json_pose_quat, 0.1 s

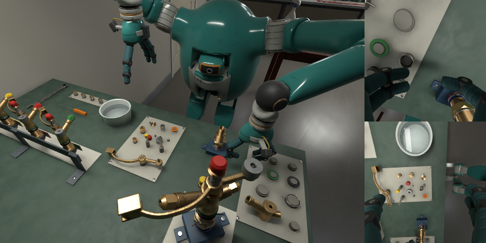R 418 -163 248, -1 0 -100, -100 -1 1, 126, tips 0 -75 146, 12 74 147, -12 74 147. L 483 232 59, 0 0 -100, 39 -92 1, 45, tips 0 31 129, 12 -30 131, -12 -30 131. Base. Camera 881 174 537, -67 -27 -69, -39 92 2
{"right": {"position": [0.418, -0.163, 0.248], "rotation": [0.004, 0.710, -0.704, -0.004], "gripper": 0.126, "thumb": [0.000, -0.075, 0.146], "index": [0.012, 0.074, 0.147], "middle": [-0.012, 0.074, 0.147]}, "left": {"position": [0.483, 0.232, 0.059], "rotation": [0.003, 0.980, 0.197, 0.001], "gripper": 0.045, "thumb": [0.000, 0.031, 0.129], "index": [0.012, -0.030, 0.131], "middle": [-0.012, -0.030, 0.131]}, "base": [0.000, 0.000, 0.000]}

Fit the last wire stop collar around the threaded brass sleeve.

{"left": {"position": [0.502, 0.278, 0.049], "rotation": [-0.001, 1.000, -0.012, 0.003], "thumb": [0.000, 0.032, 0.129], "index": [0.012, -0.030, 0.130]}}
